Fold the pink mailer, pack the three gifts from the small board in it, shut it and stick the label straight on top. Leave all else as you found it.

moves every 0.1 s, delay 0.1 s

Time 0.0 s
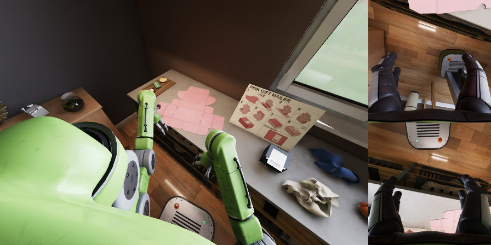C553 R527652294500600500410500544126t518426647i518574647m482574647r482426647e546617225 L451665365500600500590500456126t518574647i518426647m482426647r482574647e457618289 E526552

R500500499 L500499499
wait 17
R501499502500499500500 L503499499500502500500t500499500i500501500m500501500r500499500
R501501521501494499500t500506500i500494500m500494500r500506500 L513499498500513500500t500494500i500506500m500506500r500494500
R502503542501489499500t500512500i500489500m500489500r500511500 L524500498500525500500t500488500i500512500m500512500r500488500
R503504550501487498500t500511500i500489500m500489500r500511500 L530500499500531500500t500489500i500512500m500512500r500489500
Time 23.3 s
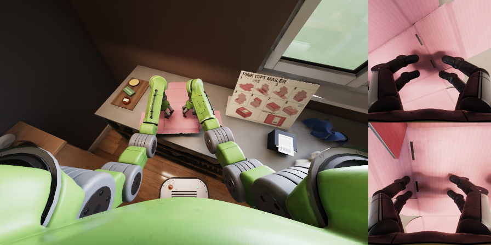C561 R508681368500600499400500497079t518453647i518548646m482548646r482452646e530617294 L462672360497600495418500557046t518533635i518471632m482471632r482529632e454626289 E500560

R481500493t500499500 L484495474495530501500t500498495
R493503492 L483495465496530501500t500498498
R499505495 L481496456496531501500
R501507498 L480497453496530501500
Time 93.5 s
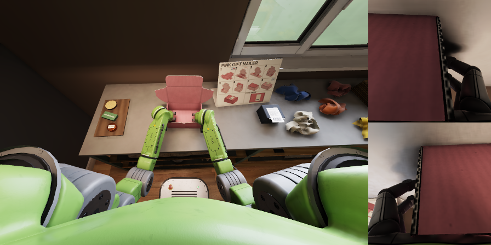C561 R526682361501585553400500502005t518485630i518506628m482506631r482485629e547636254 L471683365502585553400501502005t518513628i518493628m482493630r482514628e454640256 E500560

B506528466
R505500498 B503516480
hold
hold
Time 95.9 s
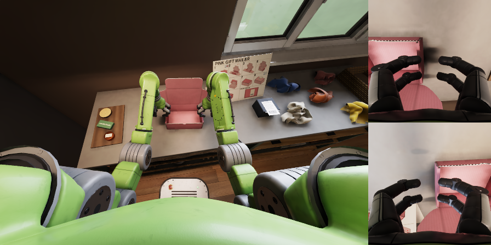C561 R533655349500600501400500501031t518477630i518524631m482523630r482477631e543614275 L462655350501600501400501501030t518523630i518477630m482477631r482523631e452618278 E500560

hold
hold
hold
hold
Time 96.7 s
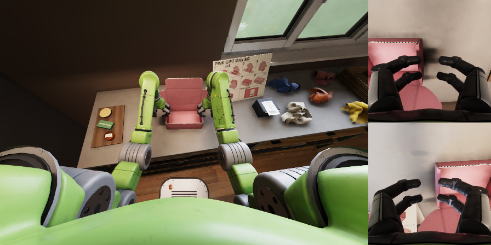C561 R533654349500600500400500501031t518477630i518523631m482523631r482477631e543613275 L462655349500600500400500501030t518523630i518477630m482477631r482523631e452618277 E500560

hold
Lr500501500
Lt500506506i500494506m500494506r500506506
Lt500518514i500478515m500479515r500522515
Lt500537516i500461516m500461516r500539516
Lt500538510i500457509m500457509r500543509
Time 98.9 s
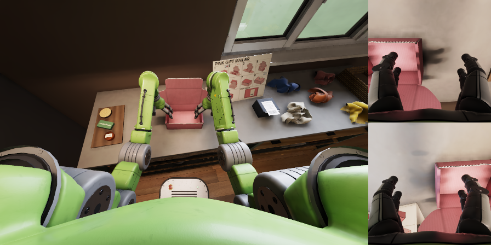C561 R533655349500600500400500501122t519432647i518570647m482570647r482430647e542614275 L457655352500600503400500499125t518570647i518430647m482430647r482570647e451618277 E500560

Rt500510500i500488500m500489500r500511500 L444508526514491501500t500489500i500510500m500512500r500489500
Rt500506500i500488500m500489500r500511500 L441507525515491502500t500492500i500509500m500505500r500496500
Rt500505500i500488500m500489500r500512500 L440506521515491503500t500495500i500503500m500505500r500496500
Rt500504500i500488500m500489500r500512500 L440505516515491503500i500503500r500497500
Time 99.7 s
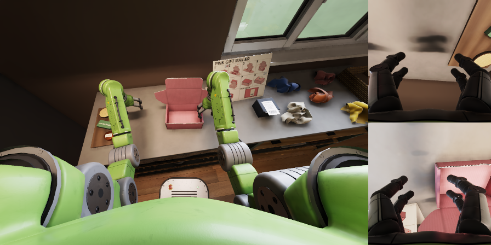C561 R533654349500600500400500501074t519450647i518540647m482542647r482459647e543613275 L407660368493594533403501476097t518557647i518444647m482445647r482556647e435626279 E500560

Rt500509500i500488500m500488500r500512500 L437503504501497501500t500494501i500508501m500509501r500491501
Rt500509500i500488500m500488500r500512500 L437502503501497501500t500502499i500496499m500495499r500505499
Rt500509500i500490500m500488500r500511500 L436501502501497501500
Rt500512500i500495500m500494500r500505500 L435501500500497501500
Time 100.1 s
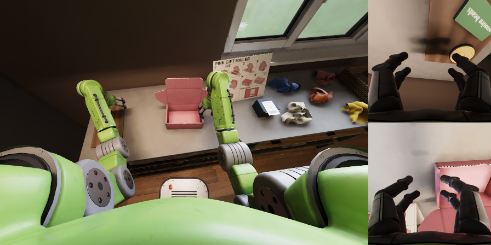C561 R533654349500600500400500501052t519460647i518528647m482530647r482471647e543613275 L383662370492594533404501473092t518555647i518447648m482448647r482553647e427623283 E500560

Rt500512500i500497500m500495500r500504500 L435500499500497501500
Rm500499500r500501500 L440499499501497501500r500501500
Rt500506498i500488497m500487497r500513497 L463498498
Rt500503500i500499500m500499500r500501500 L487498498
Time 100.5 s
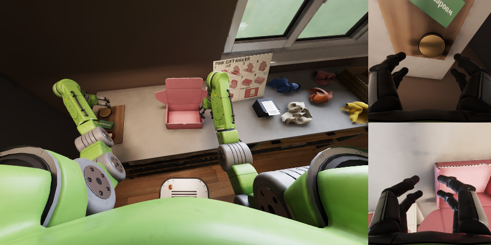C561 R534654349500600500400500501032t519474647i518522646m482522646r482478646e543613275 L357663370491594532405502469097t518557646i518443647m482444646r482557646e411613290 E500560

Rt500507498i500493498m500493498r500507498
Rt500502500i500505501m500505501r500495501
Rt500501500
hold
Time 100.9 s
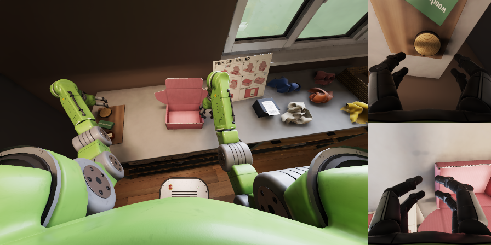C561 R534654349500600500400500501027t519478646i518521646m482521646r482479646e543613275 L356662370490594533405501469097t518557646i518443647m482444646r482557647e410613290 E500560

hold
R501500500 L500499500
hold
hold
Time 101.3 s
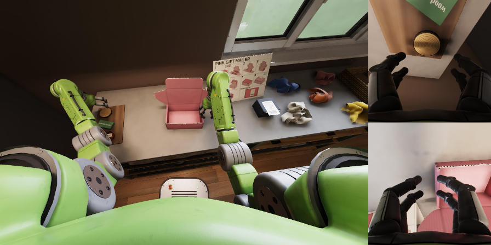C561 R534655349500600500400500501030t519477646i518523646m482523646r482477646e543613275 L356663370490594533405501469097t518557646i518443647m482444646r482557647e410613290 E500560

hold
L502518506500500501500
L502536512
L502537511
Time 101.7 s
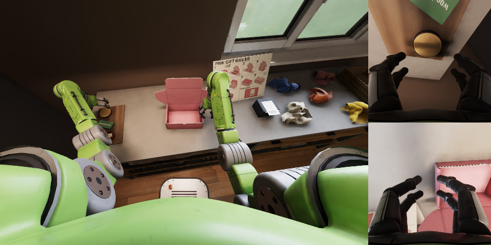C561 R534654349500600500400500501030t519477646i518523646m482523646r482477646e543613276 L356671373490594532405500469098t518557646i518443647m482444646r482557647e410613292 E500560

L501526507500499501500
L501518503
L501511500
L500504499
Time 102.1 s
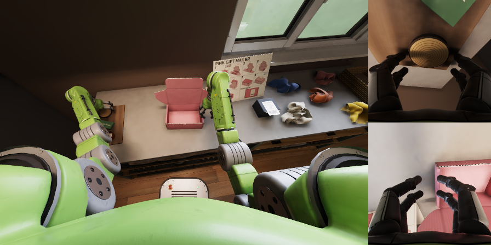C561 R534655349500600500400500501030t519477646i518523646m482523646r482477646e543613275 L356680375489594532405500468098t518557646i518443647m482444646r482557647e409613294 E500560

hold
hold
hold
Lt500494500i500506500m500507500r500494500
Lt500488500i500511500m500512500r500489500
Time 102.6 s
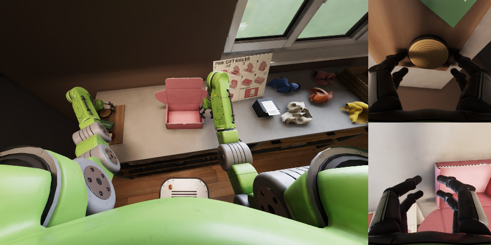C561 R534655349500600500400500501030t519477646i518523646m482523646r482477646e543613275 L356680376489594532405500468097t518556646i518443646m482445646r482556647e409613294 E500560

Lt500488500i500513500m500513500r500488500
L501500499i500513500m500506500r500495500
Lt500496500i500506500m500504500r500495500
Lt500503501i500509501m500508500r500492500
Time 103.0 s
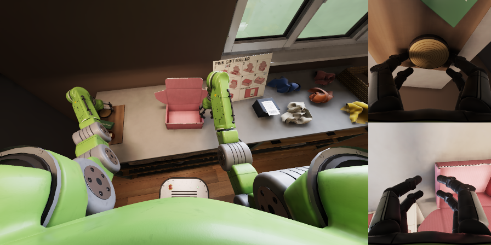C561 R534655349500600500400500501030t519477646i518523646m482523646r482477646e543613275 L356680376489594532405500468079t518546646i518451646m482456646r482546647e409613294 E500560

Lt500491500i500526498m500525497r500475497
Lt500478497i500542492m500538490r500462491
Lt500473496i500541491m500535489r500465490
Lt500475496m500521493r500479493
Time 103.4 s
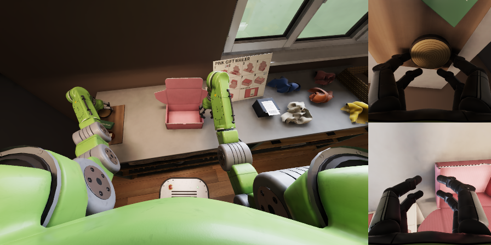C561 R534655349500600500400500501030t519477646i518523646m482523646r482477646e543613275 L356680376489594532405500468075t518547647i518455646m482490639r482512640e409612294 E500560

Lt500479497i500530495m500498503r500502502
Lt500484499i500523498m500487507r500513506
Lt500488499i500518499m500484506r500516506
L501497499t500491499i500514499m500485504r500516504
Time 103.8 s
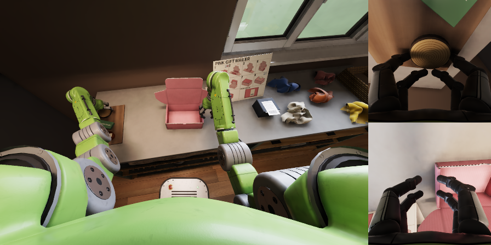C561 R534655349500600500400500501030t519477646i518523646m482523646r482477646e543613275 L356680376489594532405500468076t518546647i518455646m482484643r482518644e409612294 E500560

L501491499t500493500i500513500m500488503r500512503
L503479499t500493500i500511500m500491502r500509501
L507467498500501500500t500494500i500510500m500494501r500506501
L518462497m500496500r500504500
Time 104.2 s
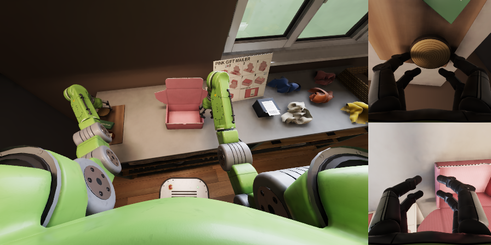C561 R534655349500600500400500501030t519477646i518523646m482523646r482477646e543613275 L357672375489594532405500469077t518547646i518454647m482472646r482530646e410613293 E500560

L532463495500501500500t500495500m500497500r500503500
L544472494500502500500i500509500m500497500r500503500e523513490
L551483494500503500500e526517490
L556492493499503499500t500495500
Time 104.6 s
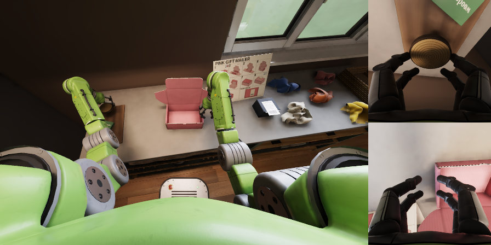C561 R534654349500600500400500501030t519477646i518523646m482523646r482477646e543613275 L373660373489594533404499471077t518548646i518454647m482468646r482534646e420618288 E500560

L560495493499503499500
L562496492
L565497491500502499500m500499500r500501500
L566497491500503499500t500496500
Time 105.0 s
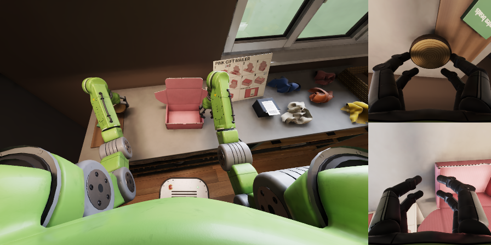C561 R534654349500600500400500501030t519477646i518523646m482523646r482477646e543613275 L400659370490594533404499474077t518548646i518454647m482468646r482534646e433624281 E500560

L565497491499503499500
L563496491499504499500
L561496490500506499500
R500499499 L560496489500508499500
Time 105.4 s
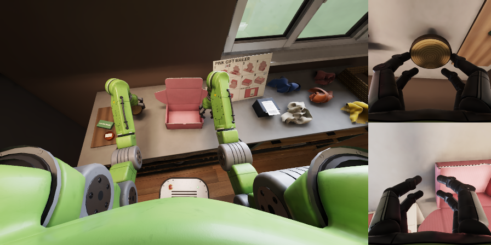C561 R533654349500600500400500501030t519477646i518523646m482523646r482477646e543613276 L423658367492594533402499478077t518548646i518455647m482467646r482535646e441626276 E500560

L560496488499509499500
Re500499501 L560496490499508499500e516504494
L560497492500508499500
L562498496500507499500
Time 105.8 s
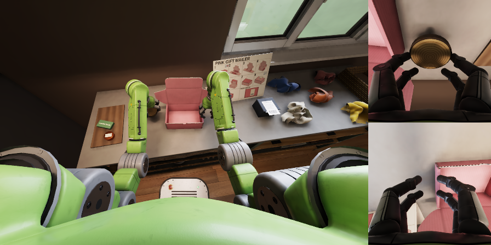C561 R533654349500600500400500501030t519477646i518523646m482523646r482477646e543612276 L452656362496594534400499491077t518548646i518455647m482467646r482535646e450628270 E500560

L565500501500505499500
L566503505
L566504507500502500500
L560507507
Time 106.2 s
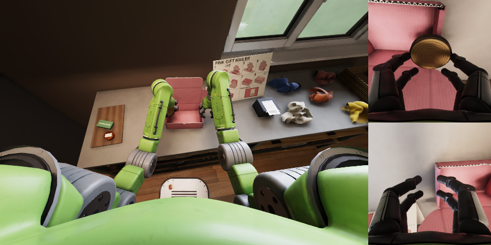C561 R533654349500600500400500501030t519477646i518523646m482523646r482477646e543612276 L476656363498594534400499495077t518548646i518455647m482467646r482535646e456626272 E500560

L548511506500502499500
L534524504
L521543502
L511547500
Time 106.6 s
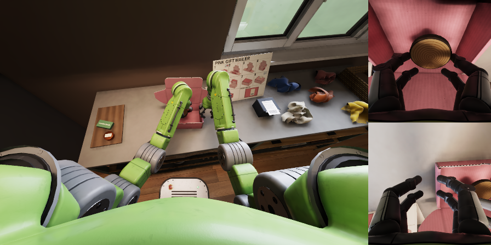C561 R533654349500600500400500501030t519477646i518523646m482523646r482477646e542612275 L496668366498594533400499497077t518548646i518455647m482467646r482535646e464626277 E500560

L503536499
L499522499
L499514499
L499508499
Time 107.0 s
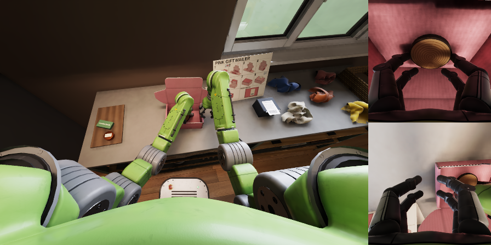C561 R533654349500600500400500501030t519477646i518523646m482523646r482477646e543612275 L497680366499594534400499498077t518548646i518455647m482467646r482535646e464629276 E500560

hold
L499501499
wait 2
Lt500498500i500504500
Lt500499500i500500501
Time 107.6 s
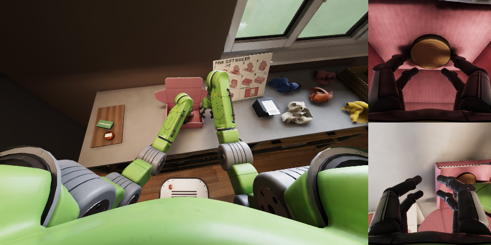C561 R533654349500600500400500501030t519477646i518523646m482523646r482477646e542612276 L497680366499594534400500498078t518549646i518455647m482467646r482535646e464629276 E500560

Lt500501500i500499500m500499500r500501500
Lt500502500i500498500m500498500r500502500
Lt500502500i500497500m500497500r500503500
Lt500503500i500496500m500496500r500504500
Lt500507500i500489500m500487500r500513500
Lt500507500i500485499m500481500r500517500
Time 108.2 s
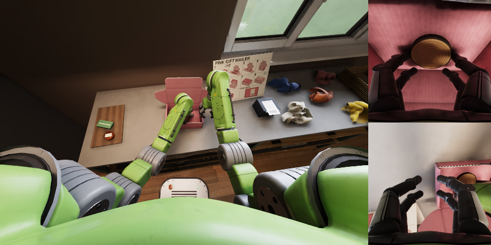C561 R533654349500600500400500501030t519477646i518523646m482523646r482477646e543612276 L497680366499594534400500498082t518552646i518454647m482464646r482538646e464629276 E500560

Lt500503500i500484499
Lt500499500i500488499m500490500r500508500
Lt500497500i500492499
Li500496499
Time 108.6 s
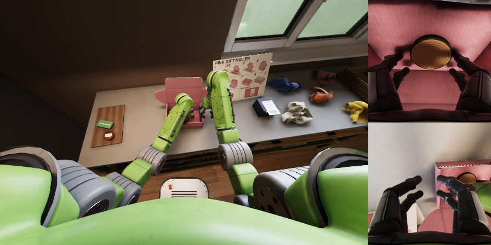C561 R533654349500600500400500501030t519477646i518523646m482523646r482477646e542612275 L497681366499594534400500498103t518556646i518436646m482446646r482554646e464629276 E500560

Li500500499
Li500506501
L500490499i500509501
L500476499i500509501
L497461499
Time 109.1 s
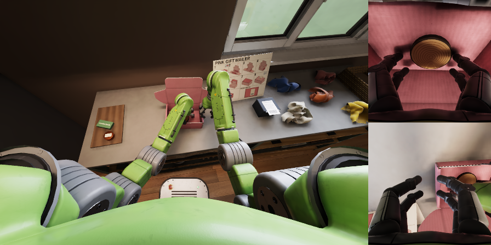C561 R533654349500600500400500501030t519477646i518523646m482523646r482477646e542612275 L497678366499594534400500498097t518554646i518441646m482446646r482554646e464628276 E500560

L491451497
L476456493499501500500
L456471488498501500500
L442487483
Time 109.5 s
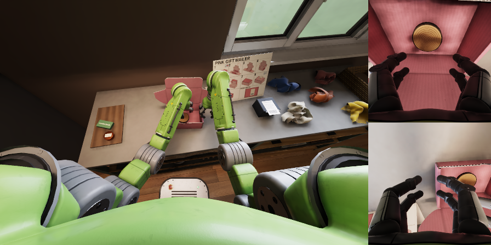C561 R533654349500600500400500501030t519477646i518523646m482523646r482477646e542612275 L492661365499594534400500498093t518554646i518445646m482446646r482554646e463625276 E500560

L439496482498501501500
L440500483497501501500
L441501486497501501500
L441502488496502501500
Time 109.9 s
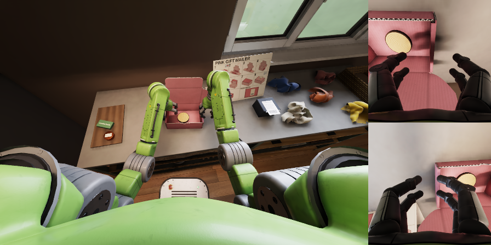C561 R533654349500600500400500501030t519477646i518523646m482523646r482477646e543612276 L465658358500595531400500500093t518554646i518445646m482446646r482554646e452627267 E500560

L440502490495503501500
L440502491494503501500
L440501491494503501500
L441501492494504501500
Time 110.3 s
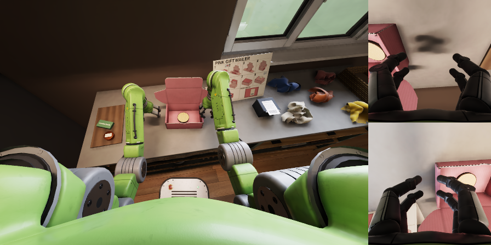C561 R533654349500600500400500501030t519477646i518523646m482523646r482477646e543612276 L438659354501597524400500505093t518554646i518445646m482446646r482554646e445626267 E500560

L441501492494504502500
L441502493494503502500
L441502493494503501500
L440502494494504501500
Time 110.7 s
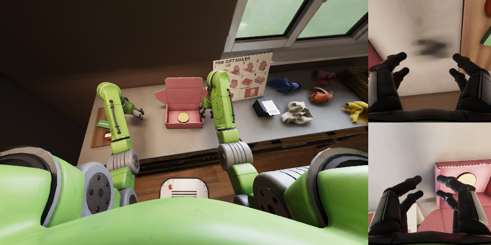C561 R533654349500600500400500501030t519477646i518523646m482523646r482477646e543612276 L413660351501599515401500511093t518554646i518445646m482446646r482554646e436623273 E500560

L440501495495504502500
L441501495495503502500
L441502495495503502500
L440502496495504502500
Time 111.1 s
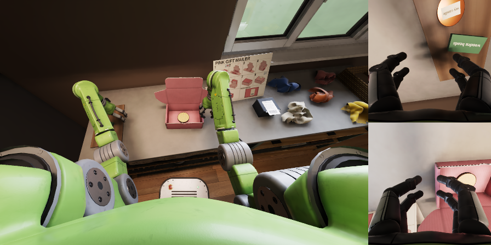C561 R534654349500600500400500501030t519477646i518523646m482523646r482477646e543612275 L387661348501600507401500517093t518554646i518445646m482446646r482554646e423618281 E500560

L440502497494504502500
L454501498496502502500
L479499499499501502500
hold
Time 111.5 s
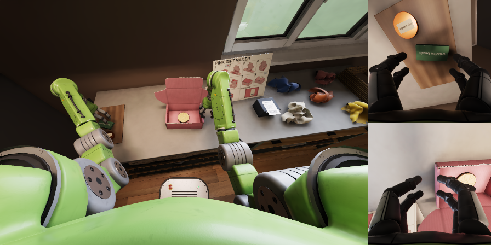C561 R534654349500600500400500501030t519477646i518523646m482523646r482477646e543612275 L366663347501600500402501521093t518554646i518445646m482446646r482554646e413612287 E500560

hold
hold
hold
L501514500t500503500i500497500m500497500r500504500
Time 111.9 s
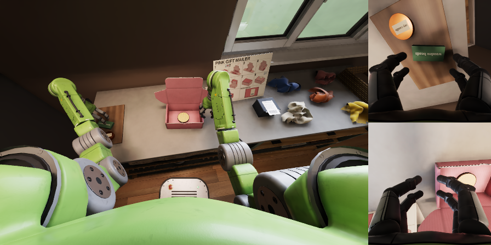C561 R534654349500600500400500501030t519477646i518523646m482523646r482477646e543612275 L364662347500600500402500521093t518554646i518445646m482446646r482554646e412612288 E500560

L503526500t500509500i500491500m500491500r500509500
L504528499500501500500t500510500i500490500m500490500r500510500
L503523499
L503518499500501501500
